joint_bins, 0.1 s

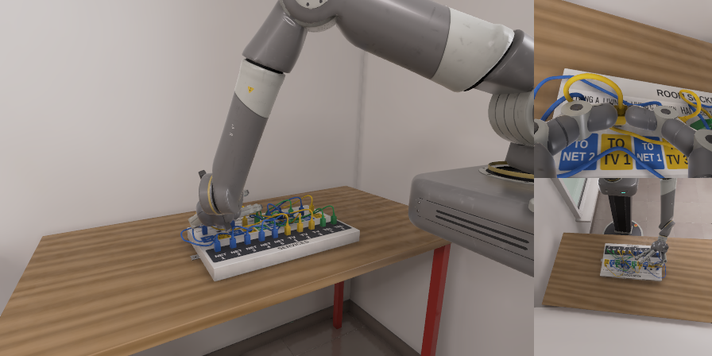R joints -58 57 -8 100 92 -54 62, 630 385 93, 86 -13 -50, 1 -96 27, 7, tips 0 -18 159, 30 109 170, 0 12 161, -30 126 155. Torso joints 813. Base. Camera -198 561 404, 90 -37 -23, -38 -92 -1

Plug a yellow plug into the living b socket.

128 129 128 127 128 128 128 0 128 128 128 128 128 128 128 128 128 128 128 128 128 128 128 128
